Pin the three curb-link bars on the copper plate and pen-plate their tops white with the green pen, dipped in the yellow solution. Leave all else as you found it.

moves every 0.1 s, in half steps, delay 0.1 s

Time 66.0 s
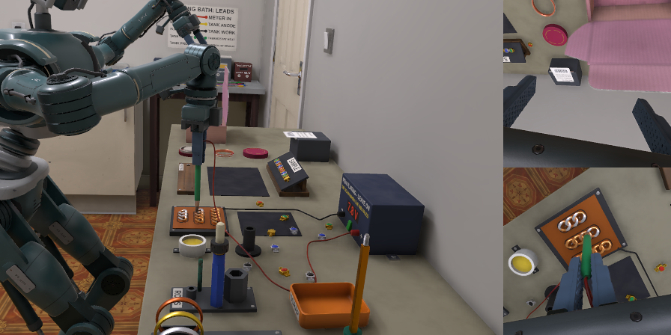C518 R475580506500600501520499598011e427542451 L461537681559580491518497598110e375543703

R500504490
R502504490
R502504490
R500504490
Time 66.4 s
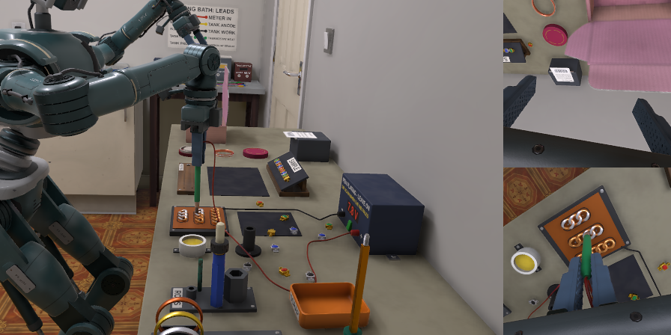C518 R475580504500600501520499598011e426542450 L461537681559580491518497598110e375543703

R500504490
R500504490
R502504488
R502504488
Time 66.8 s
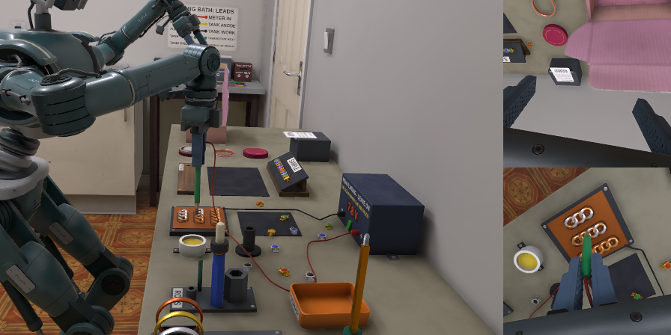C518 R475580502500600501520499598011e425542449 L461537681559580491518497598110e375543703

R500504490
R500504490
R500504490
R502504490
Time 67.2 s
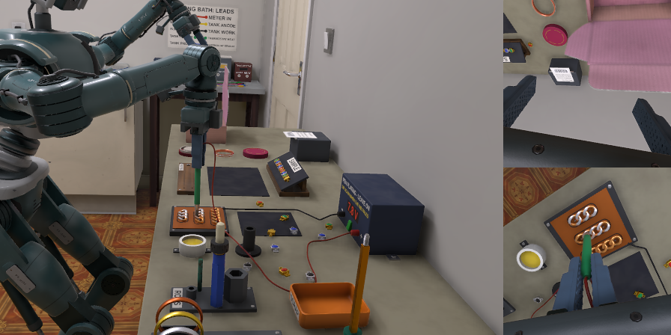C518 R475580500500600501520499598011e424542448 L461537681559580491518497598110e375543703

R502504490
R500504490
R500504488
R500504488
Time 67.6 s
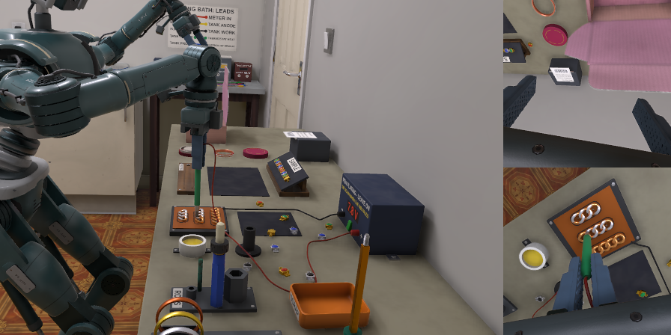C518 R476580498500600501520499598011e423543448 L461537681559580491518497598110e375543703

R502504490
R502504490
R502504490
R500502490
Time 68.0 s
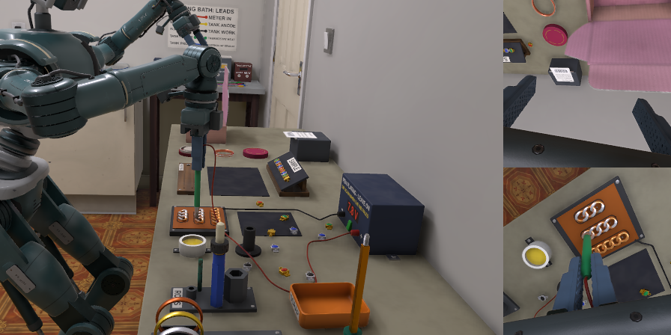C518 R476580497500600501520499598011e422543447 L461537681559580491518497598110e375543703

R499492494
R500484498
R500486500
hold
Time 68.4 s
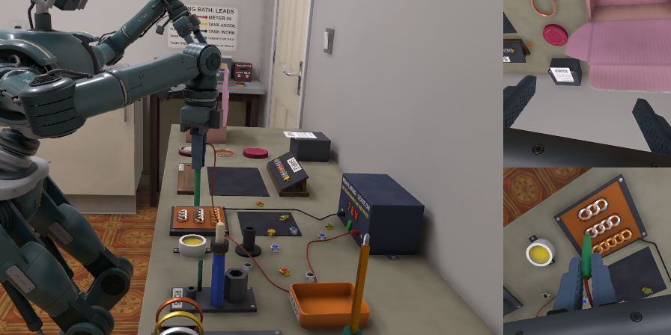C518 R476578495500600500520500598011e422542447 L461537681559580491518497598110e375543703

hold
hold
R502492476
R503486448
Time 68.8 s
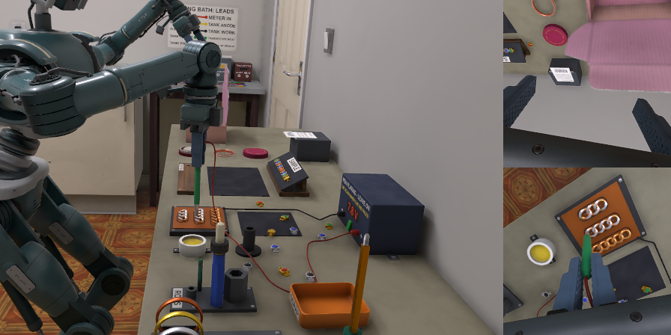C518 R476577495500600500520500598011e422542447 L461537681559580491518497598110e375543703

R504484419
R505488405e460496477
R502502407e461498479
R502520423e465506481
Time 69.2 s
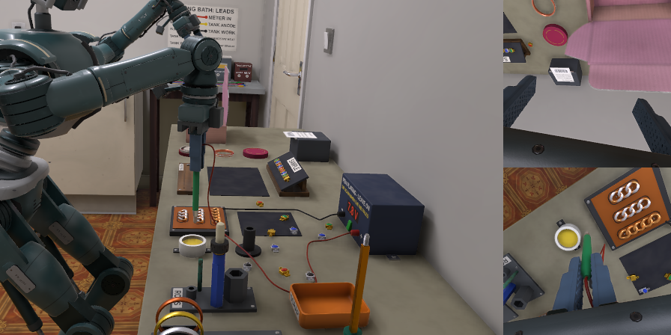C518 R477575477500600501520499598011e415541443 L461537681559580491518497598110e375543703

R502534456e481508491
R500538486
R500524500
hold
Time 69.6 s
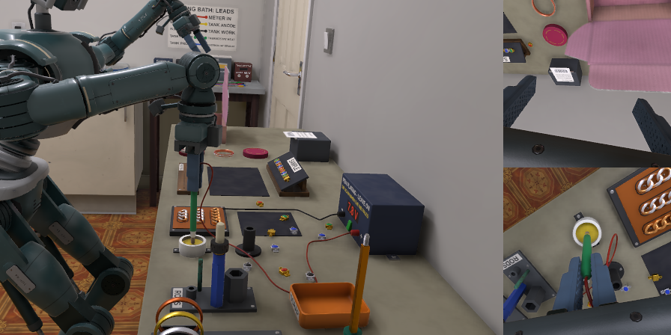C518 R477582469500600500520500598011e409543440 L461537681559580491518497598110e375543703

hold
R500496500
R500478500
R503460509
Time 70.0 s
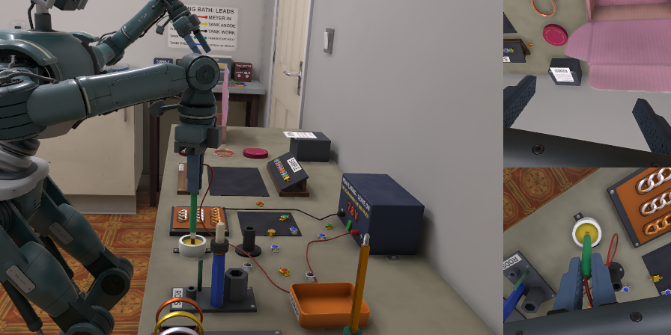C518 R477581469500600500520500598011e409543440 L461537681559580491518497598110e375543703

R513464539
R524478571
R529494590
R528502592
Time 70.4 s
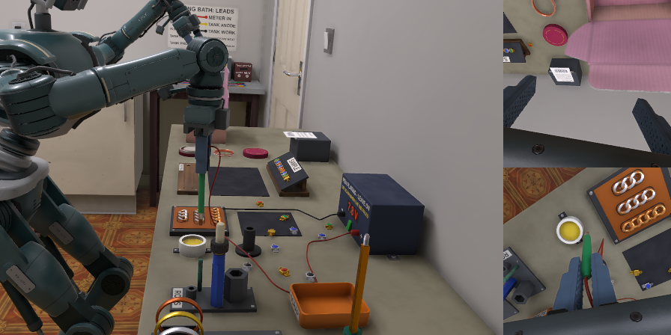C518 R480575479500600500520500598011e416541443 L461537681559580491518497598110e375543703

R524512580
R520520560e537500529
R510524534e516502513
R504522511e500504500
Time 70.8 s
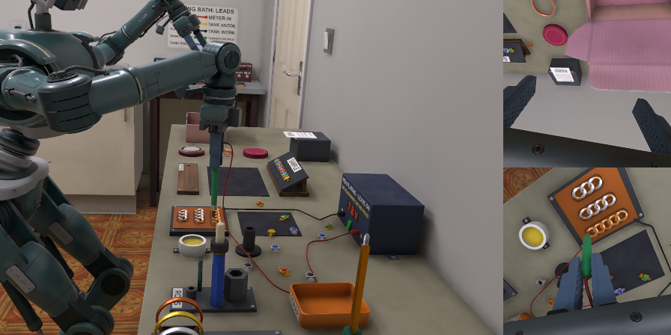C518 R485578495500600500520500598011e427541451 L461537681559580491518497598110e375543703

R500514500
hold
hold
R499504504
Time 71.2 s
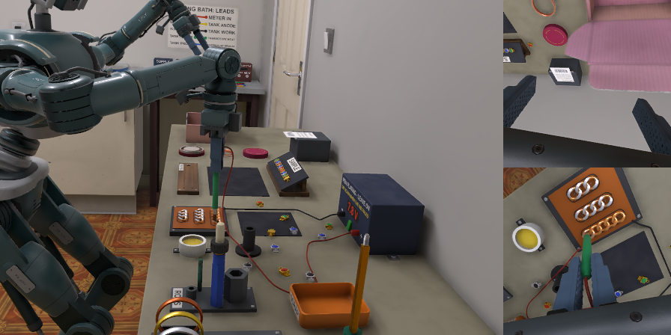C518 R485580496500600500520500598011e427542451 L461537681559580491518497598110e375543703

R499502506
R499502508
R498502510
R498502510
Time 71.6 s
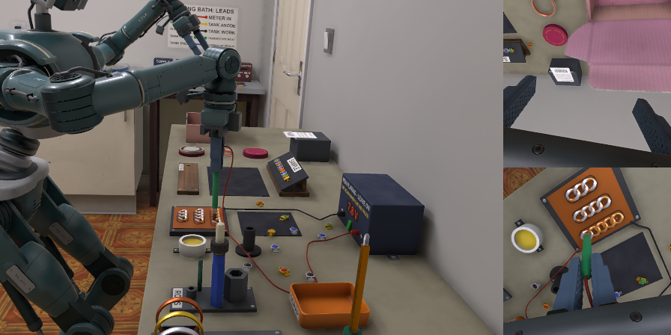C518 R485580497500600500520500598011e428542452 L461537681559580491518497598110e375543703

R499502508
R499502508
R498502510
R498502510
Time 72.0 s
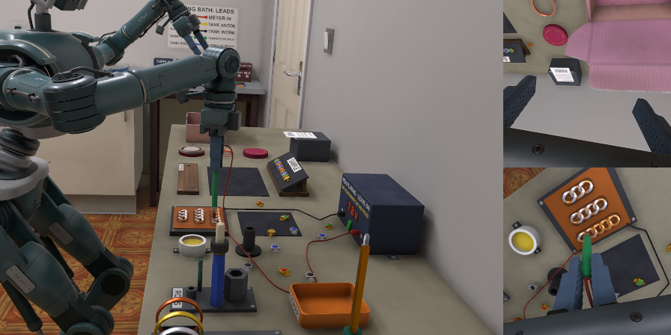C518 R485580499500600500520500598011e428542452 L461537681559580491518497598110e375543703

R501502508
R501502508
R499502508
R499502508
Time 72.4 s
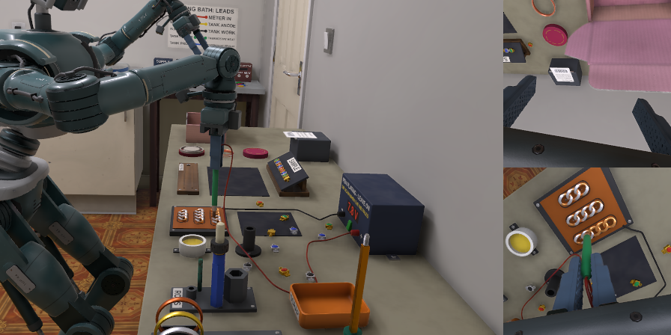C518 R485580500500600500520500598011e429541453 L461537681559580491518497598110e375543703

R499502508
R501502508
R501502508
R499502508
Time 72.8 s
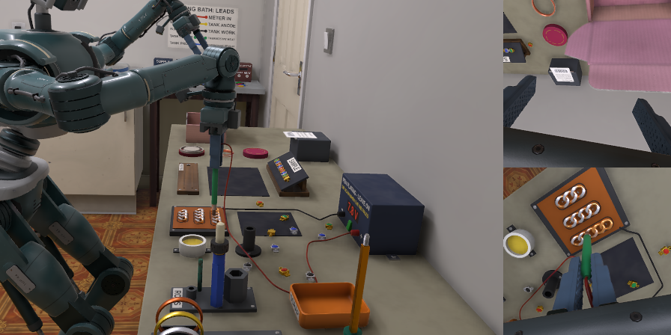C518 R485580502500600500520500598011e430541454 L461537681559580491518497598110e375543703

R499502508
R501502508
R501502508
R499502508
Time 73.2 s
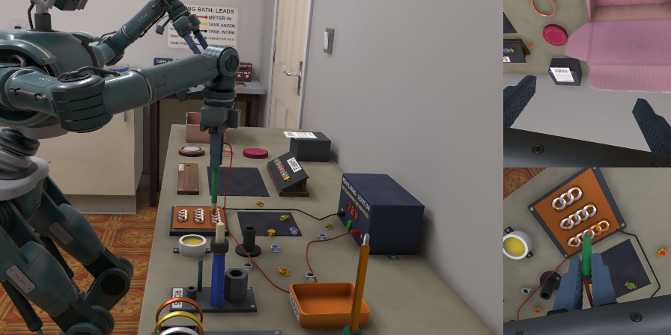C518 R485580504500600500520500598011e431541454 L461537681559580491518497598110e375543703

R499502508
R499502508
R501502508
R500502510
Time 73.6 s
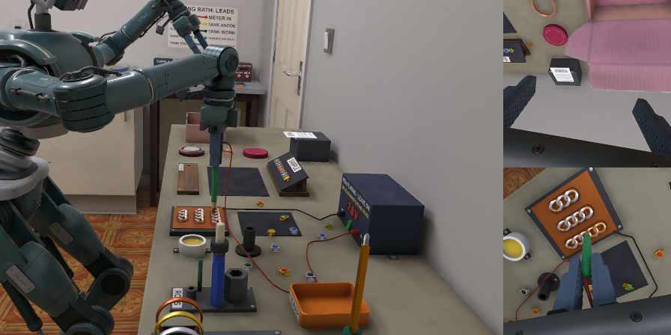C518 R484580505500600500520500598011e431541455 L461537681559580491518497598110e375543703

R498502510
R499502508
R499502508
R501502508
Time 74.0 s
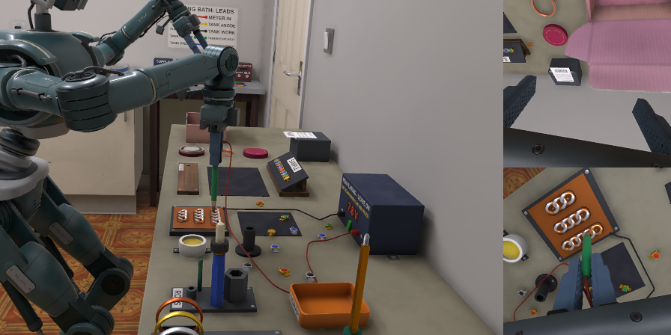C518 R484580507500600500520500598011e432541456 L461537681559580491518497598110e375543703

R501502508
R499502508
R499502508
R499502508
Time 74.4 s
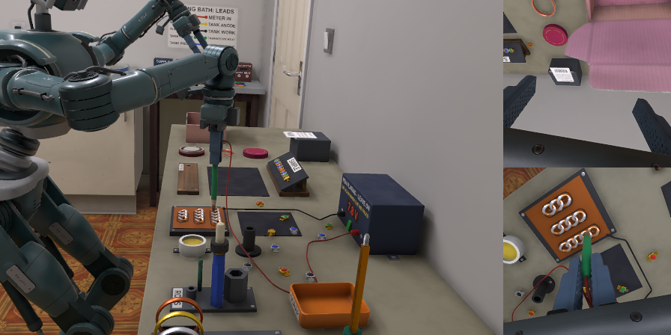C518 R484580509500600500520500598011e433541457 L461537681559580491518497598110e375543703

R499502508
R500502510
R500502510
R499502508
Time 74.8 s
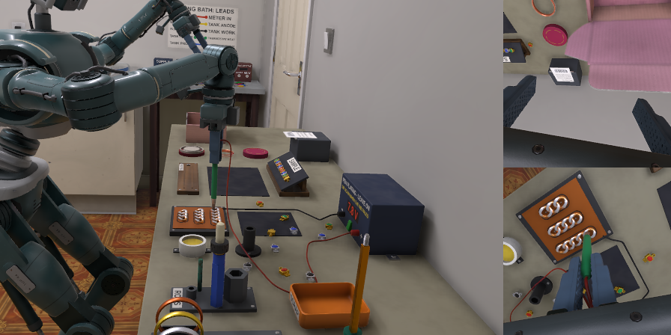C518 R484580511500600500520500598011e434541457 L461537681559580491518497598110e375543703

R499502508
R499502508
R499502508
R499492504
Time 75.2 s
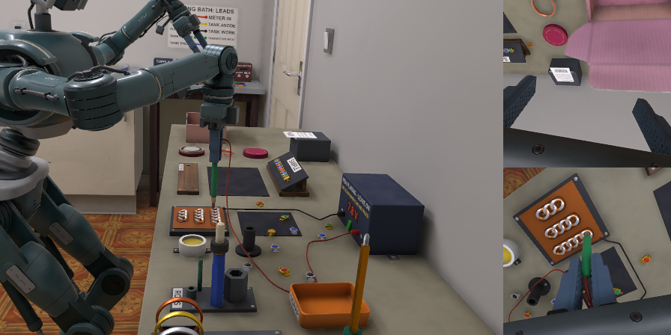C518 R484580512500600500520500598011e435541458 L461537681559580491518497598110e375543703

R502484502
R502484500
hold
hold
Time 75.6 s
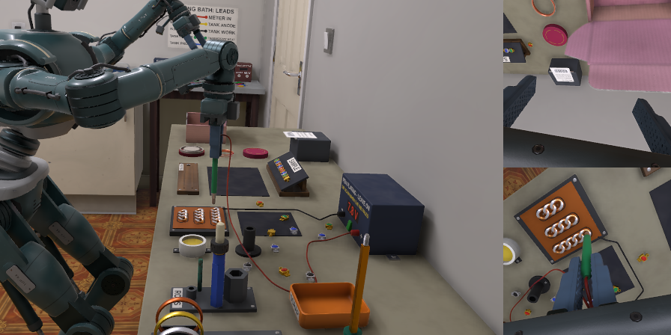C518 R484577513500600500520500598011e435540459 L461537681559580491518497598110e375543703

hold
R510492479
R522484457
R532476435
R539472420498500498500
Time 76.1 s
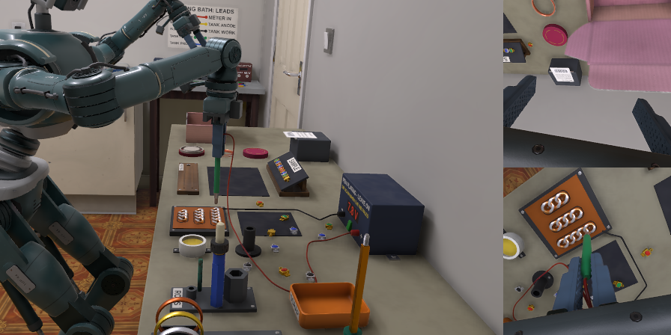C518 R486576508500600500520500598011e434540458 L461537681559580491518497598110e375543703

R540474412497500495500
R539480407497500491500
R535486405496500487500
R531494408497500483500
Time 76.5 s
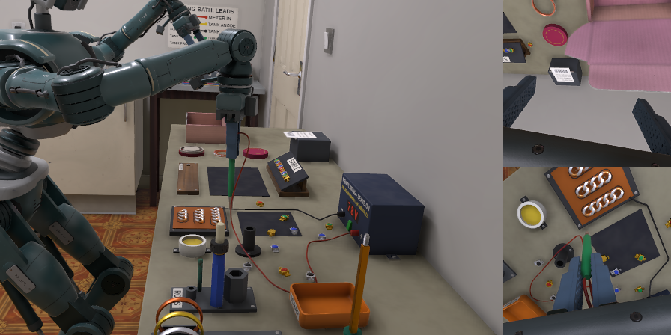C518 R494570490503600500520500598011e431538454 L461537681559580491518497598110e375543703

R523502431497500485500
R514508456497500491500
R508508479
hold
